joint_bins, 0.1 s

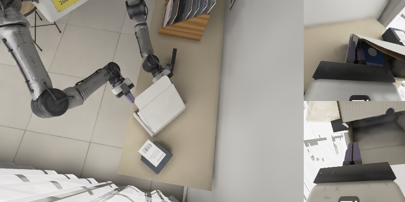R joints 62 21 -122 106 -11 -89 120, 456 -69 926, 89 -1 -46, 1 100 -1, 1. L joints 3 10 -29 89 -59 -30 76, 538 133 897, 97 0 -24, 2 -100 5, 2. Torso joints 503. Camera 759 -246 1891, -23 24 -94, 67 74 3

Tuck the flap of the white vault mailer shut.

131 126 132 133 145 128 124 1 128 128 128 127 127 129 129 0 129
